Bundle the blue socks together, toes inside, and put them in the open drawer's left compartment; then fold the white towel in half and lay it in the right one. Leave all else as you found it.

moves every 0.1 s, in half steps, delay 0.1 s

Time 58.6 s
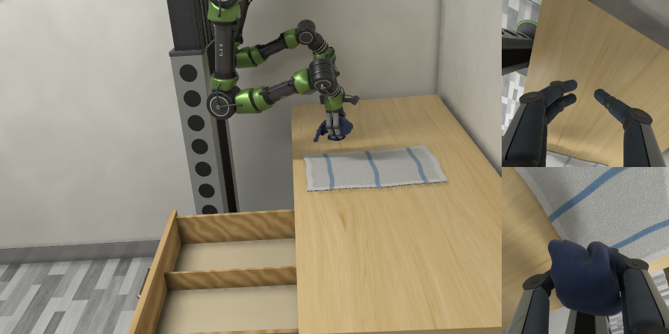C526 R550678669510599500452505412017t500483645i512518646m488517647e460647686 L554673782499600501596500529025t500522645i512480646m488480646e457641799

R467502325496546502500
R461502327496546502500
R447504333496548502500
R425506343498548502500
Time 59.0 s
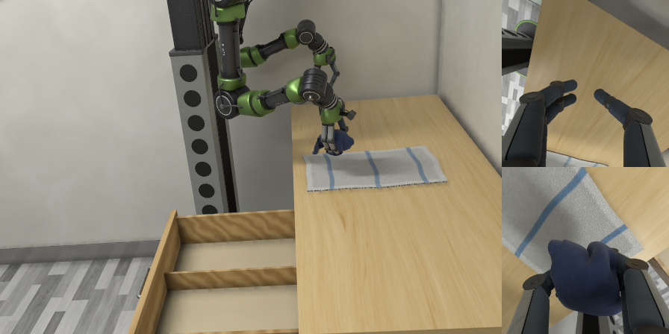C526 R545679641509600496431504428017t500483645i512518646m488517647e466648687 L554673782499600501596500529025t500522645i512480646m488480646e457641799

R399510360498546502500
R378512376498544502500
R362514393496544502500
R354516403496544504500
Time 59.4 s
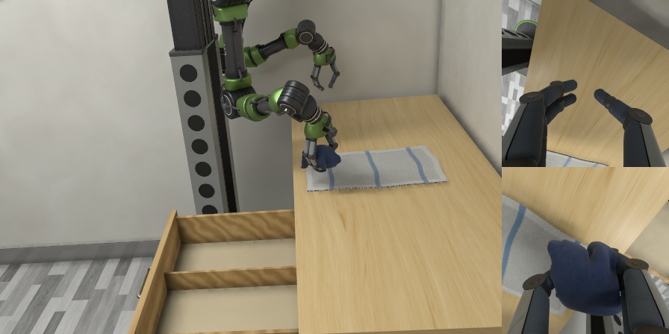C526 R529680618508600494415503448017t500483645i512518646m488517647e471648686 L554673782499600501596500529025t500522645i512480646m488480646e457641799

R350516407498542504500
R348516409498542504500
R348516407498542502500
R348518409498542504500
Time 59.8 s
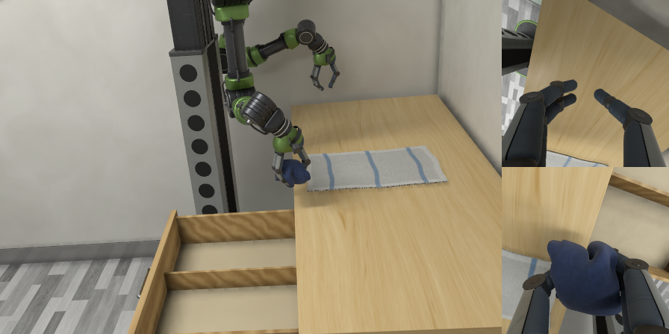C526 R505683603505600492405502469017t500483645i512518646m488517647e473648685 L554673782499600501596500529025t500522645i512480646m488480646e457641799

R348516407500542504500
R348518409500542504500
R352528411500544504500
R362548417500544504500
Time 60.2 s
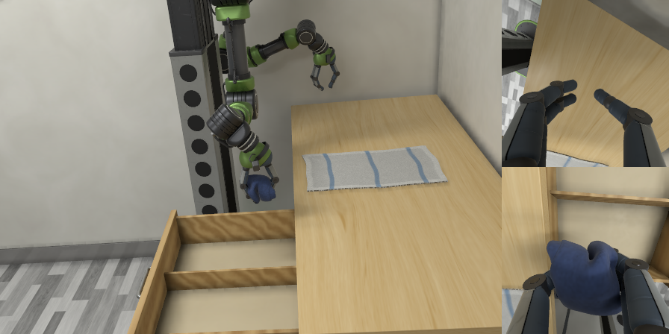C526 R481686588502600491400501492017t500483645i512518646m488517647e474648677 L554673782499600501596500529025t500522645i512480646m488480646e457641799

R391584434506532502500
R423618451512518502500
R457632473514506502500
R482630486512502502500
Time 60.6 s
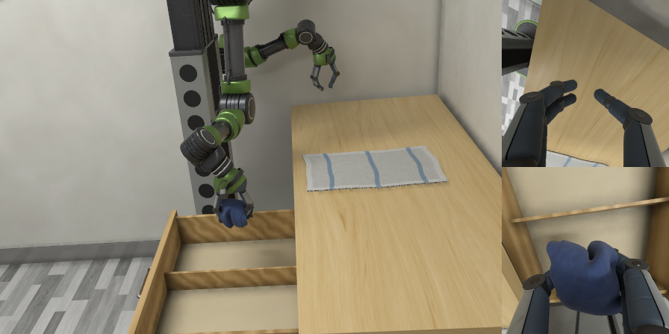C526 R464700578500600495400501509017t500483645i512518646m488517647e470647666 L554673782499600501596500529025t500522645i512480646m488480646e457641799

R494614498508500500500
R500602506
R500588518
R503580532
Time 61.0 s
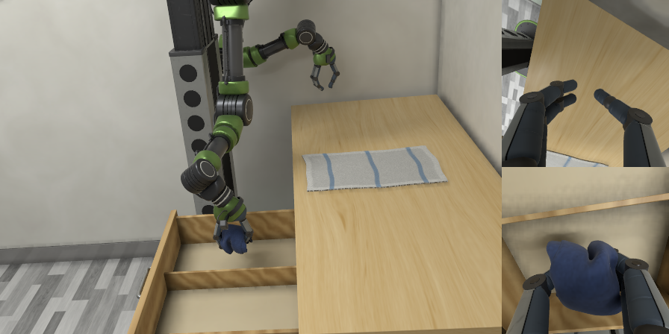C526 R462719577501600501400501510017t500483645i512518646m488517647e468646660 L554673782499600501596500529025t500522645i512480646m488480646e457641799

R505570548
R505562560
R507550566
R505540562
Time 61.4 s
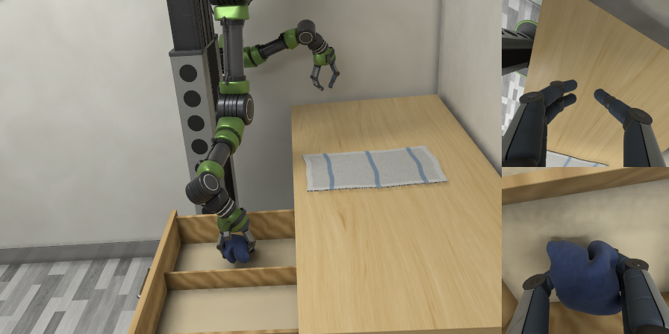C526 R463731584501600500400501510017t500483645i512518646m488517647e469647663 L554673782499600501596500529025t500522645i512480646m488480646e457641799

R505524544
hold
R500504508
hold
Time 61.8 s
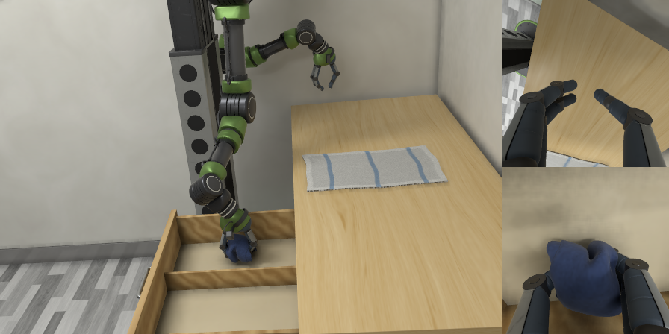C526 R464735591501600500400501510017t500483645i512518646m488517647e471648669 L554673782499600501596500529025t500522645i512480646m488480646e457641799

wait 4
R502500502
hold
hold
R500498502
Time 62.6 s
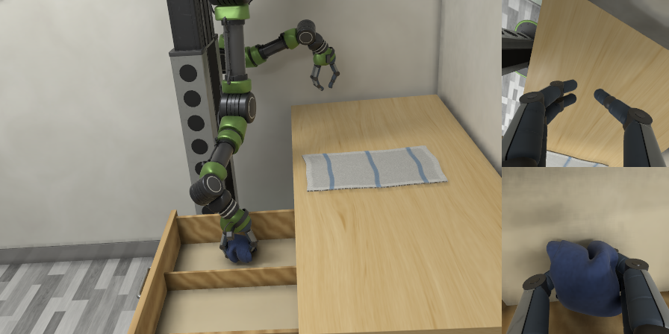C526 R464735591500600500400500510017t500483645i512518646m488517647e471648669 L554673782499600501596500529025t500522645i512480646m488480646e457641799

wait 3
Rt500495501i500504501m500504501
Rt500476505i500523504m500524504
Rt500454502i500541502m500546502
Rt500451499i500544499m500545499
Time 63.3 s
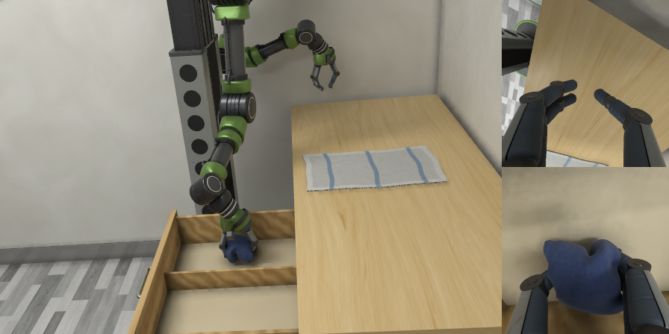C526 R464735591500600500400500510040t500471649i512528649m488528650e471648670 L554673782499600501596500529025t500522645i512480646m488480646e457641799

Ri500541495m500541494
Ri500523495
Ri500509498m500509498
Ri500499500m500501500
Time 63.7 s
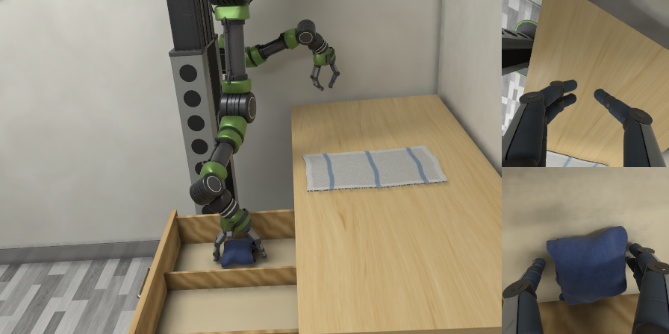C526 R464735591500600500400500510126t500429646i512572646m488573646e471648670 L554673782499600501596500529025t500522645i512480646m488480646e457641799

R500486502i500498501m500497501
R500464502
R500434500
R500406498
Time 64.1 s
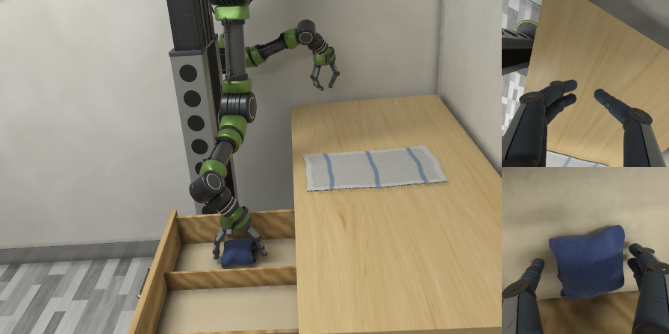C526 R464732592500600500400500510126t500428646i512571647m488571646e471648670 L554673782499600501596500529025t500522645i512480646m488480646e457641799

R500384494498500500500
R500372490496500502500
R498366482492500502500
R498364474490500502500
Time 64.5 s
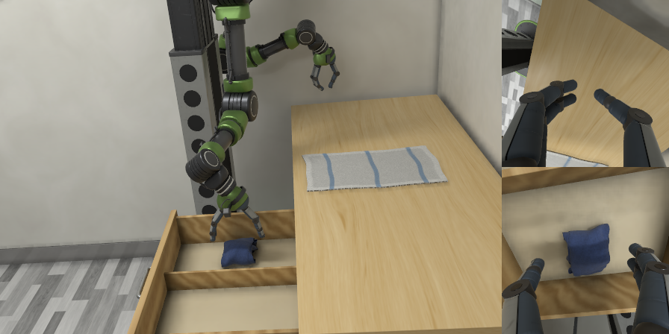C526 R464714590500600498400500510125t500428646i512571647m488571646e472648674 L554673782499600501596500529025t500522645i512480646m488480646e457641799

R497370470488500502500
R497382470488500502500
R498412478490500500500
R498446488
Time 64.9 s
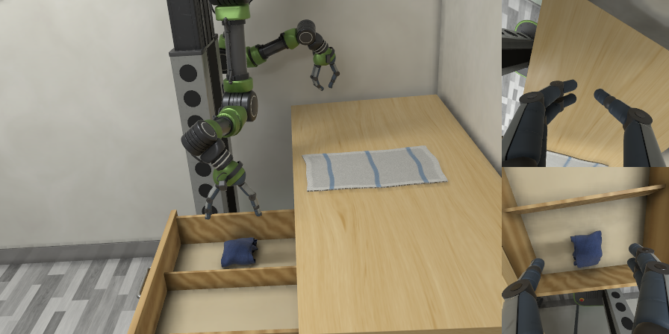C526 R463693585498600492400499510125t500428646i512571647m488571646e472648674 L554673782499600501596500529025t500522645i512480646m488480646e457641799

hold
R500492498500500500500
hold
hold
